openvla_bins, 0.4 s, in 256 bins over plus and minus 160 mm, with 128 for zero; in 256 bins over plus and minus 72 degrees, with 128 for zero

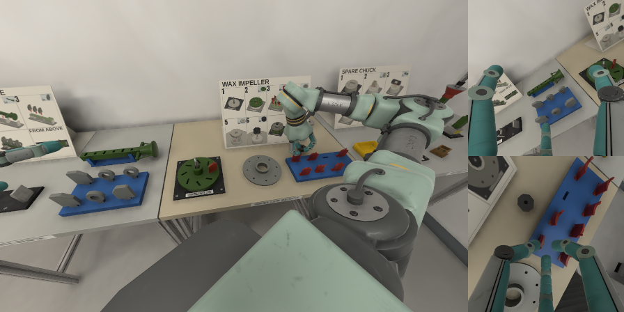R 264 -29 620, 39 59 70, 20 69 -69, 21, tips 0 -19 147, 16 9 146, -16 9 146. L -377 -12 247, -3 -38 92, 100 -2 2, 142, tips 0 82 147, 71 -41 147, -71 -41 147. Base. Head -40 46. Camera 518, 0 -70 -72

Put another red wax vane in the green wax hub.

129 129 129 128 128 128 38 128 128 128 128 128 128 128 128 128 128 128 128 128 128 128 255 128 128 128 128 128 128 128 128 128 128 128 128 128 128
